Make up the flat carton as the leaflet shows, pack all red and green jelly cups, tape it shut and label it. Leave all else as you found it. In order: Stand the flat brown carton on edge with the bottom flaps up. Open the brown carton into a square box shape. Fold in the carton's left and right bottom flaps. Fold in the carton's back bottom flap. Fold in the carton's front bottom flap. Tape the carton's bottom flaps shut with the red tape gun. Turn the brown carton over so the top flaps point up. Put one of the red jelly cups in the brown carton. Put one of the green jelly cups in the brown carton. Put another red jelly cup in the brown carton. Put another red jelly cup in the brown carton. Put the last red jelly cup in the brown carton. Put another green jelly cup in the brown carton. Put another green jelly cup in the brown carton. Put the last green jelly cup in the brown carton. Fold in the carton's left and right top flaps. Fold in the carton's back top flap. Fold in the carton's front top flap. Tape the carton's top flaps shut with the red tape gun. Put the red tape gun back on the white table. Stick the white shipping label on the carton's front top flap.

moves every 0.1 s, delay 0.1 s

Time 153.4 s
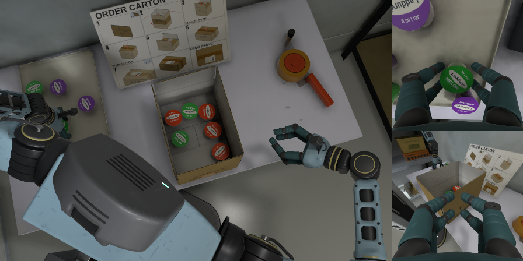C575 R556740303419541541545500589010t519487632i519513631m481513631r481487631e587707206 L388805328499600500530500404043t519530631i519471631m481470631r481530631e360681311

L500496499t500496500i500505500m500504500r500496500
L500491500t500496500m500504500r500496500
L500474500t500496499i500505499m500505499r500495499
L502456499t500494499i500510498m500510498r500490498
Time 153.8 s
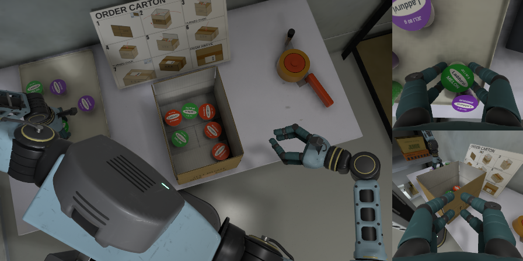C575 R556740303419541541545500589010t519487632i519513631m481513631r481487631e587707206 L388799329499600500530501405034t519525631i519475631m481473631r481526631e360678309

L513443499t500493498i500512497m500513497r500487497e492466468
L526439501t500493498i500513496m500513496r500487496
L535444517
L539451533t500495499i500509497m500510497r500489497
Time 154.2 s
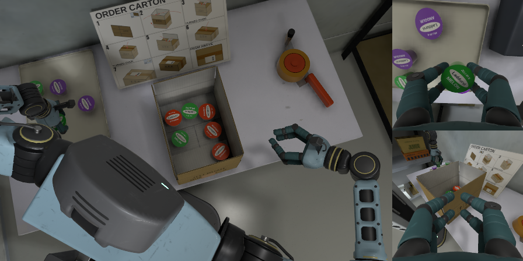C575 R556740302418541541545500589010t519487632i519513631m481513631r481487631e587707206 L397780331499600501530501405030t519523630i519477630m481476630r481525630e357668299

L546458542i500508498m500509498r500490498
L553462541499501499500
L561465533
L566466525
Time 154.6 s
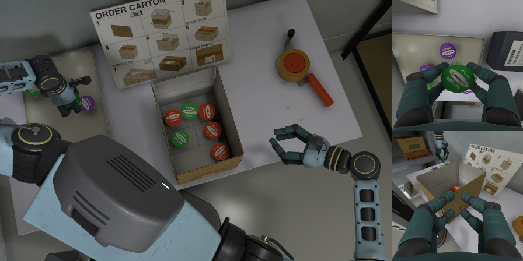C575 R556740303419541541545500589010t519487632i519513631m481513631r481487631e587707206 L415767345499600500529500404030t519523630i519477630m481475630r481525631e359674306

L571468515t499496499i500508498
L572469507i500507498m500509498r500491498
L573471499m500508498
L572471491
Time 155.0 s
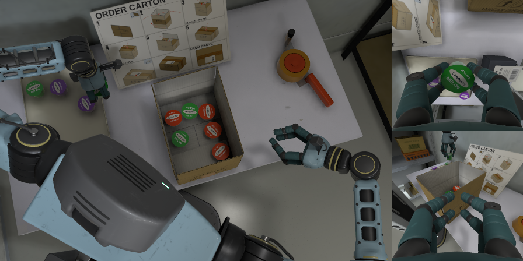C575 R556740303419541541545500589010t519487632i519513631m481513631r481487631e587707206 L440756347499600500529500404030t518523630i519477630m481475630r481525631e367685322

L570471483e546526546
L568470476500501500500t500496499i500508498m500510498r500490498
L565470469
L562471462
